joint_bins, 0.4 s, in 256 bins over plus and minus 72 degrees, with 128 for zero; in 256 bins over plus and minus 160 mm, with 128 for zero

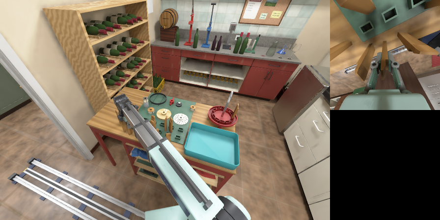R joints -27 90 115 129 0 -90 79, 676 322 101, 0 0 -100, -78 -62 0, 13. Torso joints 623. Base. Camera 37 157 828, 72 -11 -69, -15 -99 0

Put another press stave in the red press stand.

129 139 130 129 128 117 127 0 128 128 128 128
